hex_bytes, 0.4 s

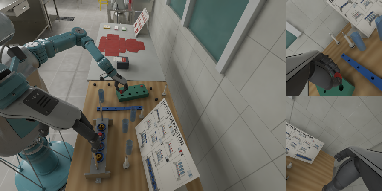R -127 314 179, 0 100 0, 99 0 -16, 96, tips 15 -12 123, 21 106 124, 4 106 125. L -77 735 803, 0 100 0, -100 0 3, 12, tips 15 -33 124, 24 -59 126, 7 -60 125. Base. Camera 856, 8 69 72, 99 -11 0

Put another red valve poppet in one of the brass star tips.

800800800800800800000800800800800800800800800800C5B74869981080F794FFF8007F38008008008007F9816801800800800
